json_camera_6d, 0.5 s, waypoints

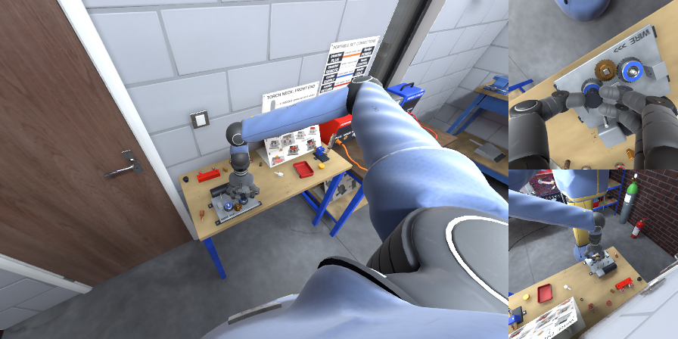R -56 134 909, 0 69 72, -100 -6 6, 19, tips 0 -23 158, 15 18 160, -15 19 160. Base. Camera 821, 0 -69 -72
{"arm": {"position": [-0.056, 0.134, 0.909], "rotation": [-0.086, 0.717, -0.692, -0.996, -0.062, 0.060], "gripper": 0.019, "thumb": [0.000, -0.023, 0.158], "index": [0.015, 0.018, 0.160], "middle": [-0.015, 0.019, 0.160]}, "base": [0.000, 0.000, 0.000]}

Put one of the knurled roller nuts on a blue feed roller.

{"arm": {"position": [-0.057, 0.134, 0.911], "rotation": [-0.837, 0.398, -0.376, -0.547, -0.599, 0.585], "gripper": 0.005, "thumb": [0.000, -0.024, 0.158], "index": [0.015, 0.018, 0.161], "middle": [-0.015, 0.019, 0.161]}, "base": [0.000, 0.000, 0.000]}
